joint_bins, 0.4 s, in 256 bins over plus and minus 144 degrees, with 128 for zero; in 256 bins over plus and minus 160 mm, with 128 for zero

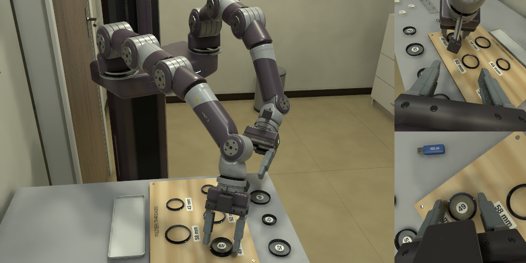R joints 2 90 -4 35 -35 47 79, 691 -306 815, 26 -43 -87, -86 -51 -1, 61. L joints -15 58 28 59 102 47 40, 593 -121 890, 31 -82 -48, -94 -35 0, 68. Torso joints 718. Camera 1189 -802 1491, -67 57 -48, 65 76 0

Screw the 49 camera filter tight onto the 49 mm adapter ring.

132 117 134 146 132 104 100 167 128 128 128 128 128 128 128 186 128
